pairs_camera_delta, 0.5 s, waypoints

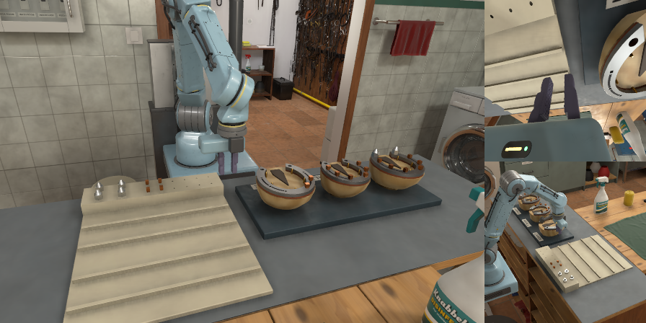R -26 16 786, -2 90 43, 95 -11 30, 20. Base. Camera 486, 3 -90 -44

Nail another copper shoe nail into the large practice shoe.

position x=-172 y=+19 z=+44 rotation rx=+0.5 ry=-0.3 rz=+0.4 | base forward=+0 left=+0 turn_left=+0.0
